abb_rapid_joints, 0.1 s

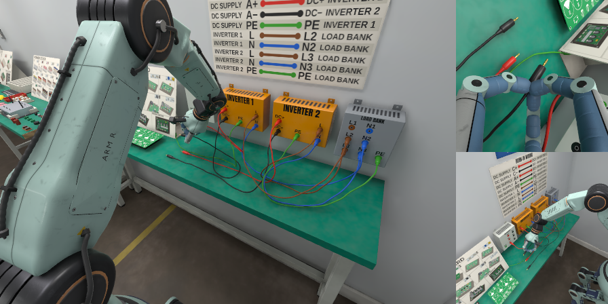R joints -14 30 94 53 45 -54, 508 281 87, 7 63 -78, 87 35 35, 1, tips 0 -10 133, 5 2 131, -7 6 133. Torso joints 189. Camera -2 -275 519, 66 47 -58, 55 -84 -6
MoveAbsJ [-13.5,29.7,94.2,52.7,45.0,-53.6], vmax, fine, tool0;
g_MoveTo 0.8;
Set_thumb [0.0,-10.3,132.9];
Set_index [4.6,2.0,130.6];
Set_middle [-7.3,6.5,132.9];
Set_torso [189.0];

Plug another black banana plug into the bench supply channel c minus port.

MoveAbsJ [-13.3,23.7,99.2,58.2,43.1,-50.1], vmax, fine, tool0;
g_MoveTo 0.0;
Set_thumb [0.0,-0.6,126.3];
Set_index [-5.3,-3.1,123.1];
Set_middle [4.6,-2.7,122.4];
